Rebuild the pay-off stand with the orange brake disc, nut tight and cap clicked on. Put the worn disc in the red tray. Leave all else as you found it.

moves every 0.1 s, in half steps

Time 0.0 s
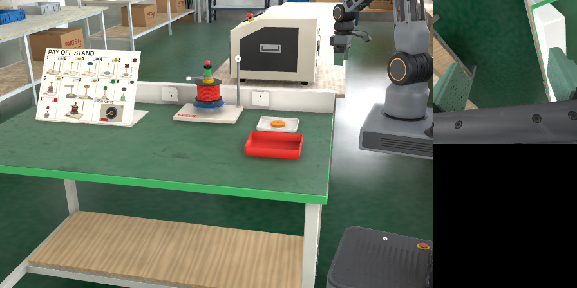C522 R621617737500600500458500409094e651526669

hold
R500496500
R500482500e500482500
R500466500e500464500
R500454500e500456500
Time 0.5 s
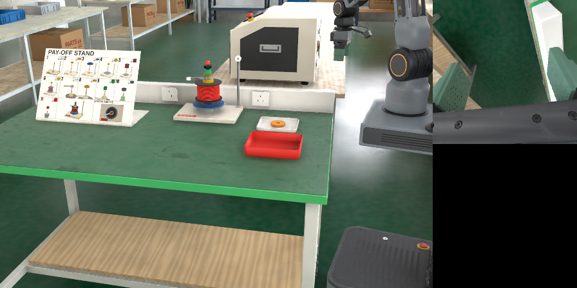C522 R621612737500600500458500409094e651522669

R500448500e501456496
R500450500e501458496
R500460500e500460500
R500462500e499460502
R500460500e500458500
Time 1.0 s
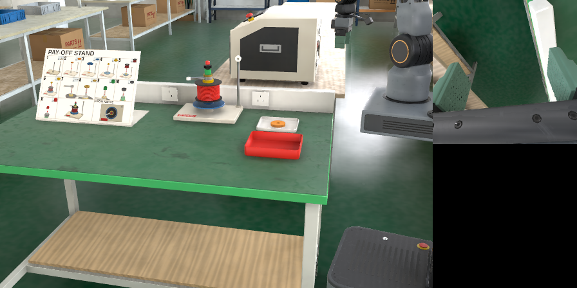C522 R621599736500600500458500409094e652511668

R500462500e499458502
R500474500e498462506
hold
hold
hold
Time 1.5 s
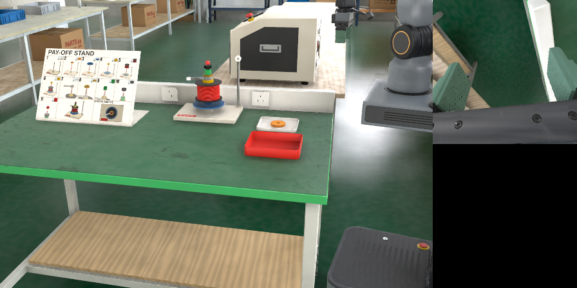C522 R621595736501600499458500409094e651504669

hold
hold
hold
B499500504
B498500509
B497500516
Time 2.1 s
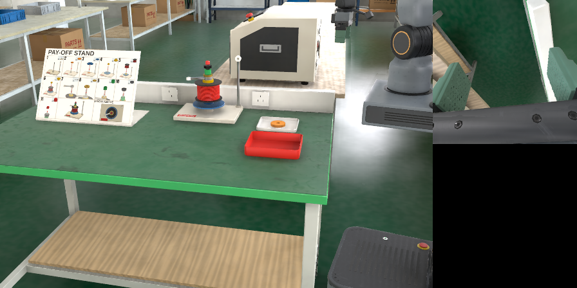C522 R621595736500600500459500409094e652504668

B497500523
B496500529
R498500499 B494500535
B493500540
B492500545
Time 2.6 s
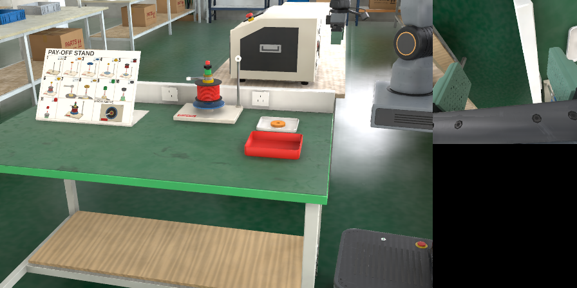C522 R613595728500600500470500405094e652504665

B491500550
B490500555
B490499560
B489499565
B488499568
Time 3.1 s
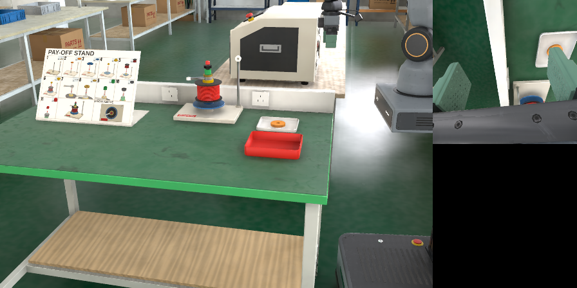C522 R602595711501600500491500400094e653504658

B487499571
R498500499 B487499575
B487499578
B486499580
B486499582
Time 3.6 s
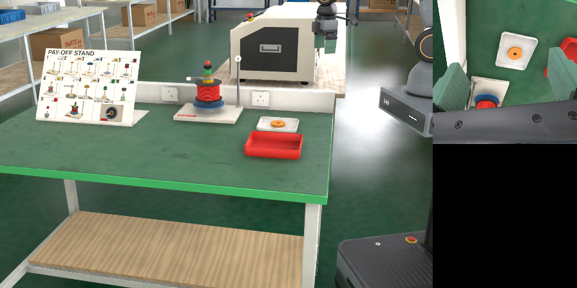C522 R592595686501600500520500402094e657504650

B486499583
B485499584
B485499585
B485499585
B485499585
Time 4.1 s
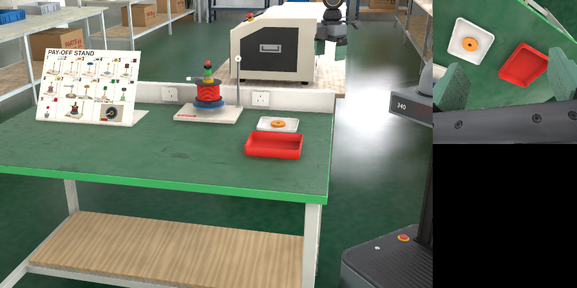C522 R592595657501600500550500413094e664504643

B486499583
B486499582
B486499580
B486499578
B487499576
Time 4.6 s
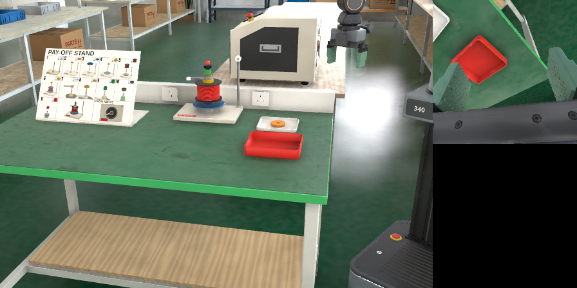C522 R600595629501600500574500433094e673504638

B488499572
B488499568
B489499564
B490499560
B490499555
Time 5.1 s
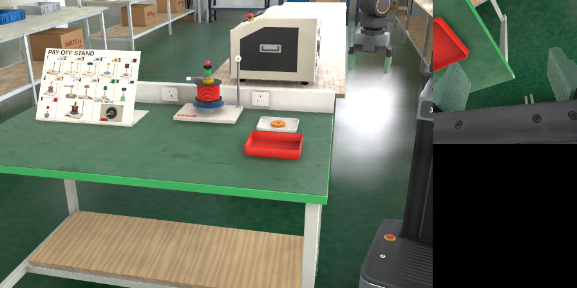C522 R612595609500600500589500454094e681504636

R499500502 B491499550
B492499545
B493499539
B494499533
B495499528
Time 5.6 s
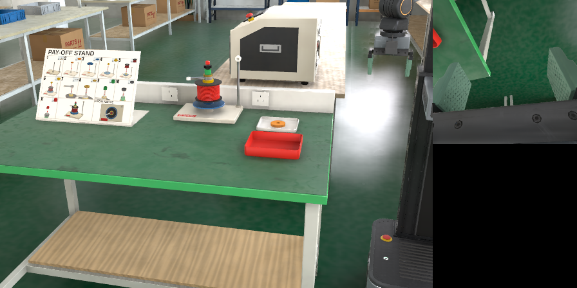C522 R623595599500600501595500469094e686504637

B496499522
B497499516
R499500502 B499499510
hold
B503499501
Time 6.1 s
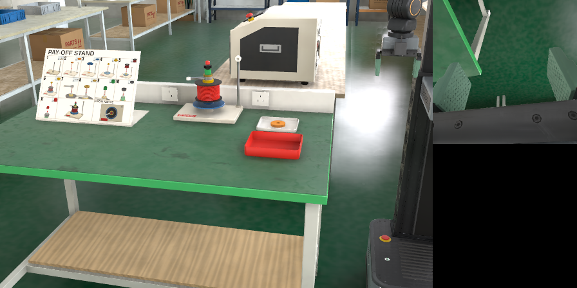C522 R626595595500600501597500474094e688504637

B507499499
B512499499
B518499499
B524499500
B529499501
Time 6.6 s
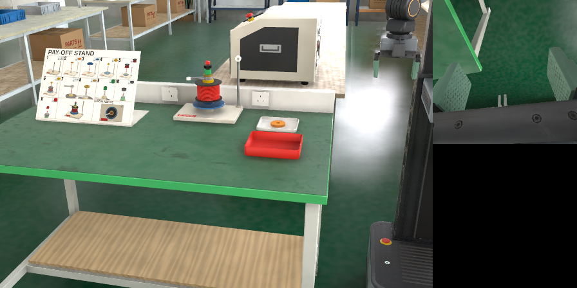C522 R623595589500600500596500473094e685504629

B533500502
B538500501
B542500499
B547500498
B551500498
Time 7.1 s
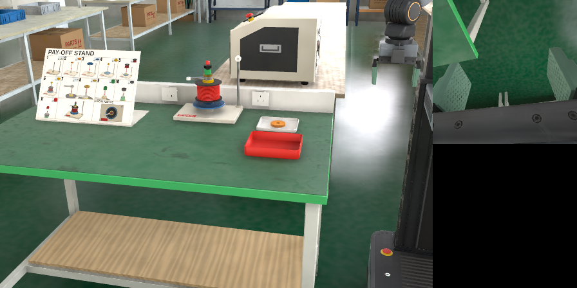C522 R616595570500600500596500471094e679504609

B555500497
B557500496
B561500495
B564500494
B566500494
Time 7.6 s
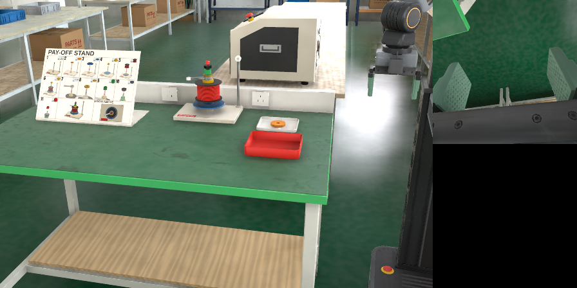C522 R605595541500600500595500469094e668504578

B569500493
B570500492
B571500491
B573500491
B574500491
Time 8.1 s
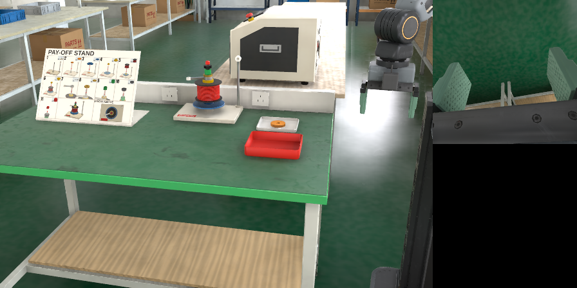C522 R590595507500600500594500466094e655504542

B574500490
B574500490
B573500490
B572500490
B571500489
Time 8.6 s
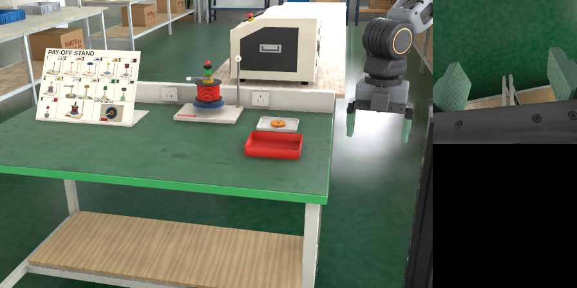C522 R573595472500600501593500463094e640504505

B569499490
B567499490
B564500493
B561500494
B559500492
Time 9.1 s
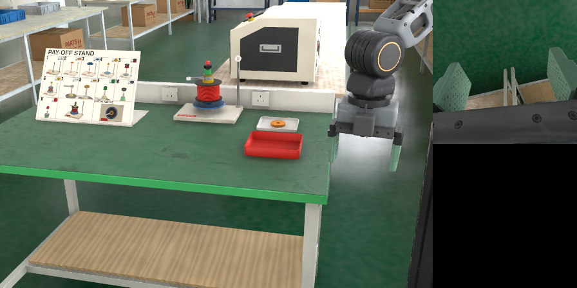C522 R558595441500600501592500460094e625504473

B555500492
B551500493
B547500493
B544500494
B539500495
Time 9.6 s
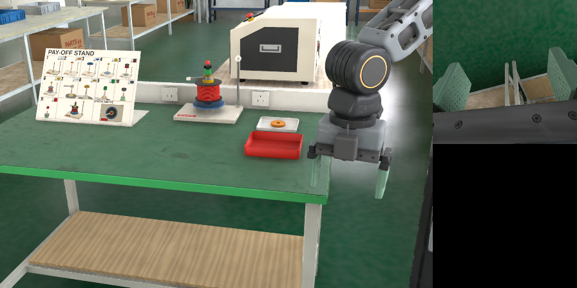C522 R545595418500600501591500458094e613504448

B534500495
B529500496
B524500496
B519500497
B514500498
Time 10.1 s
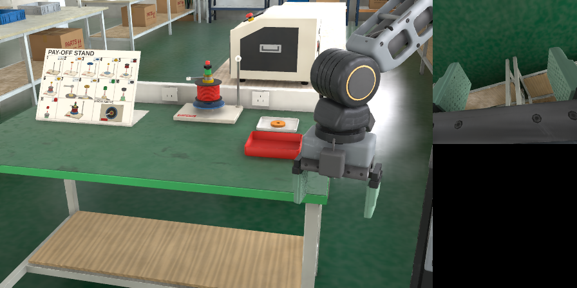C522 R537595406500600501590500456094e606504435

B509500499
hold
B502500498
B504500495
B508500491
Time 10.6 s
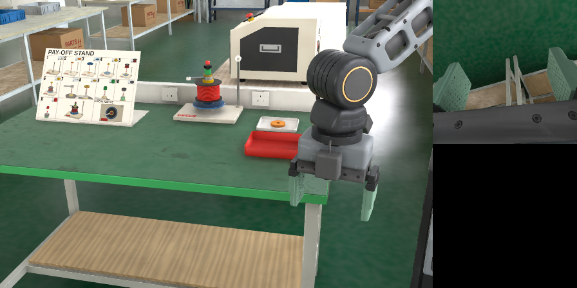C522 R536595404500600500590500456094e604504432

B512500486
B515500482
B518499478
B521499474
B525499472
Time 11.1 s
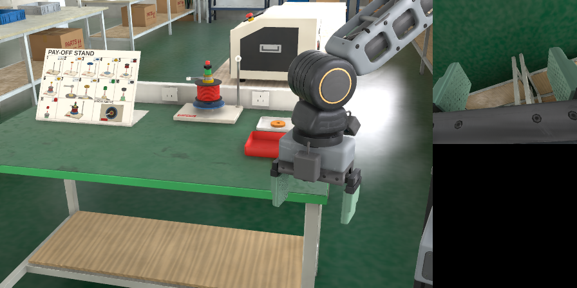C522 R528595404500600500586500449094e598504426

B528499469
B531499464
R499500502 B534499460
B538498457
B541498453
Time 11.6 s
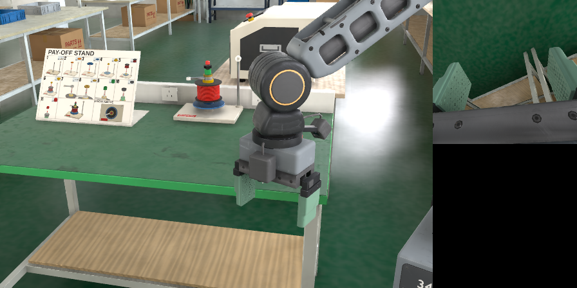C522 R513595403500600500578500437094e586504416

B543498451
B545498448
B548497444
B551497440
B554497439
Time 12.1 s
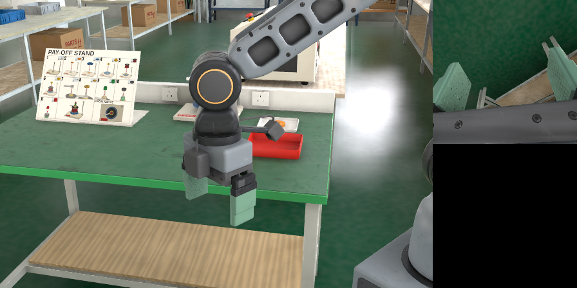C522 R491595407501600500563500422094e565504404

B556497437
B558496433
B560496430
R499500502 B562496429
B564495427
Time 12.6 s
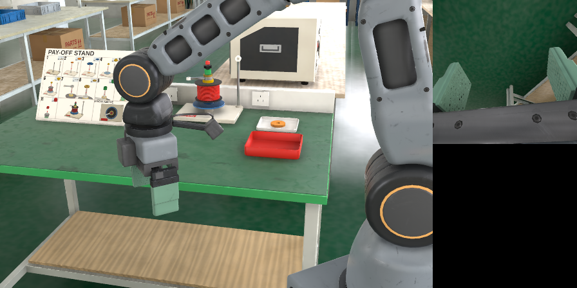C522 R466595417501600500541500409094e536504395

B566495424
B567495424
B568495423
B569494420
B570494419
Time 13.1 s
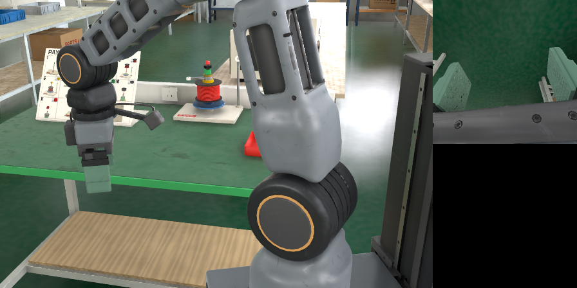C522 R441595437501600500512500401094e502504394

B572494418
B573494418
B573493416
R502500501 B573493416
B574493416
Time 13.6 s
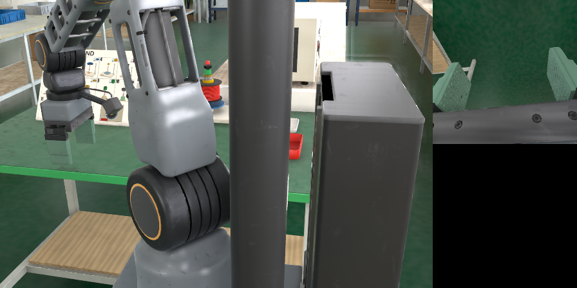C522 R423595465501600500479500402094e466504406

B575493417
B575493416
B574494417
B573494418
B573494418
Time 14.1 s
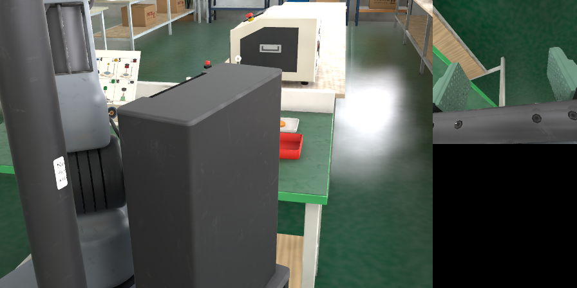C522 R414594499500600500448500415094e435504428

B573494418
B572494420
B571494421
B569494423
B568495425
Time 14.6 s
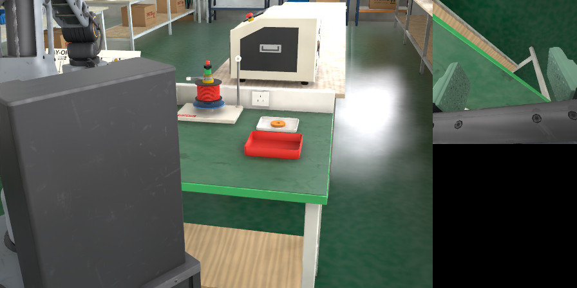C522 R416595533500600499423500436094e414504459

B567495426
B566495427
B565495428
B563496432
B561496434
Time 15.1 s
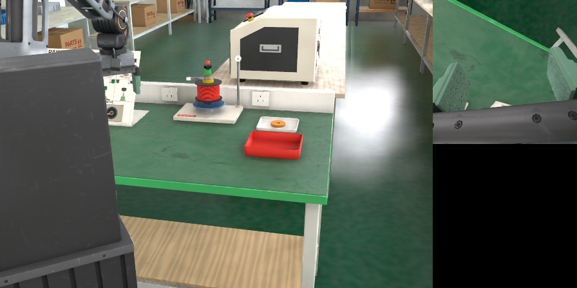C522 R428595562500600499408500461094e404504491

B559496436
B556497437
B554497441
B552497443
B550497445
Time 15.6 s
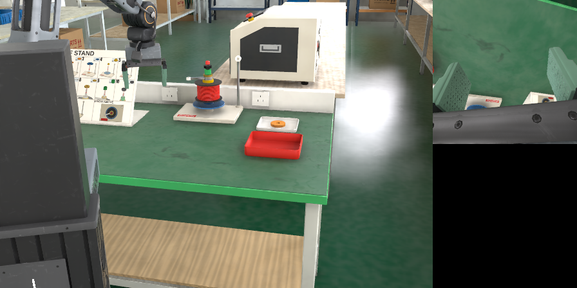C522 R444595582500600499401500485094e404504520

B547498449
R500500500 B545498452
B542498454
B539498457
B536499462
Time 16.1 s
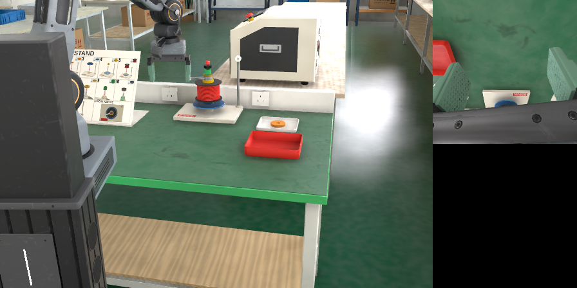C522 R460595596500600499400500505094e409504543

B533499465
B530499467
B527499471
B523500476
B520500479
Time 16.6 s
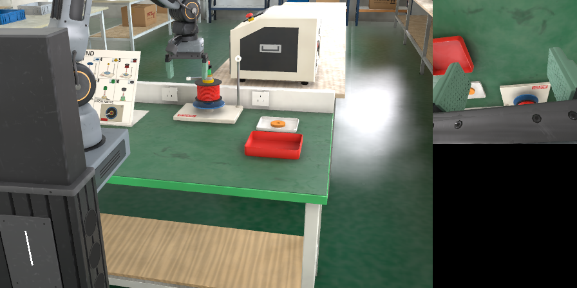C522 R472595603500600499402500518094e414504557

B517500480
B514500483
R499500502 B511500487
B508500490
B504500494
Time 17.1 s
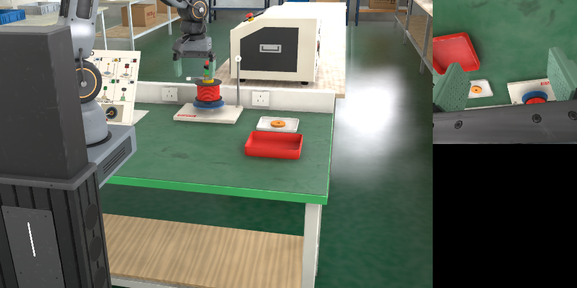C522 R477595606500600499403500523094e417504563

hold
R500498497
hold
hold
hold
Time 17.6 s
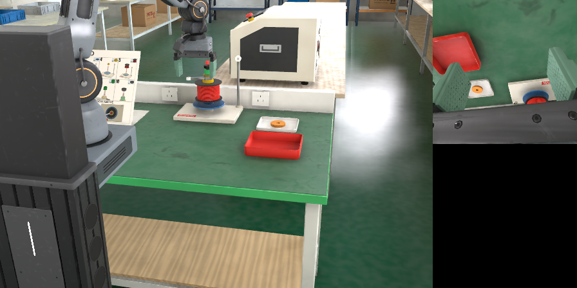C522 R478594606500600499403500523094e417504563

B503500500
B514500501
B530500501
B543500503
B550500504
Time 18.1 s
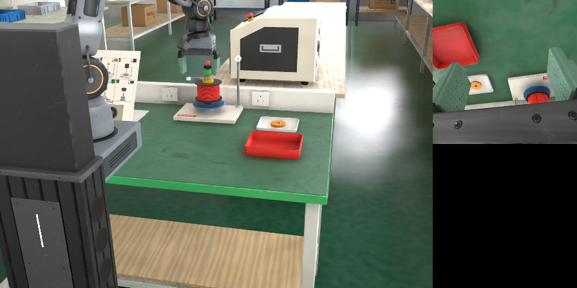C522 R481594617500600500403500524094e420504574

B550501504
B543501503
B531501501
B516500499
hold
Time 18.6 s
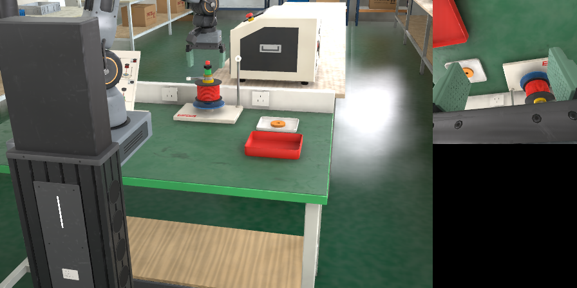C522 R485595637500600499403500523094e424504594

hold
hold
hold
R501502527500496500472 B500500500
R500502555500492500500
